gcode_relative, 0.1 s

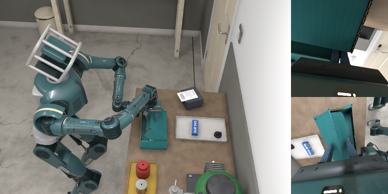R 525 -16 163, 8 0 -100, -100 -2 -8, 42. L 517 106 101, 99 5 -10, -5 100 -1, 6. Base. Camera 577 -1166 1547, -5 69 -73, 100 9 1

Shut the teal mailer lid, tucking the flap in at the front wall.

T1 G91 G1 X-0.1 Y-0.1 Z0.9 A0.0 B0.0 C0.5 S40.7
T2 G91 G1 X-1.9 Y0.0 Z0.5 A0.0 B0.0 C0.0 S24.4
